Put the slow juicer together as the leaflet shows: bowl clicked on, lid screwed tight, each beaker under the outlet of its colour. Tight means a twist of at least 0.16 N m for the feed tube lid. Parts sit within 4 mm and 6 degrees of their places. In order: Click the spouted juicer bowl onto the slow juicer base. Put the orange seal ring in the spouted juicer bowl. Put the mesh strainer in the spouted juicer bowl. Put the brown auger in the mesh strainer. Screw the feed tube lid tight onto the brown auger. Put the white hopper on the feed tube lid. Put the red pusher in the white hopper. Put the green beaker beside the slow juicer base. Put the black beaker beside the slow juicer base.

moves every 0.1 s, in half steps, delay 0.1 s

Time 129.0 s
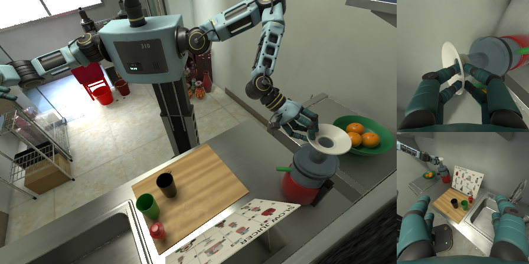C548 R351568345585545472464510407112t519434631i519566631m481566631r481434631e315584425 L575622350569554452457584533001t519508630i519491631m481491631r481508631e556554440

Lt500505500i500495500m500495500r500504500
Lt500510500i500490500m500490500r500511500
Lm500492500
L501500503i500494500r500507500
Li500498500
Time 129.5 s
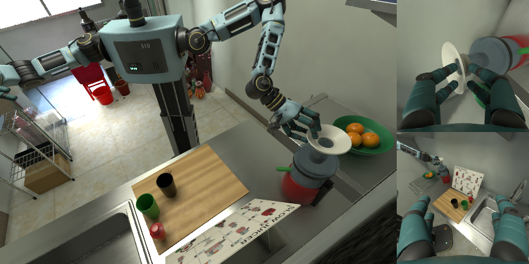C548 R351568345585545472464510407112t519434631i519566631m481566631r481434631e315584425 L575622350569554452457584533021t519518630i519481631m481482631r481518631e556554440

hold
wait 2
L482484516t500511500i500489500m500488500r500511500
L462472527499500502500
L438472527498500504500m500490500
L420484517497500507500t500504500
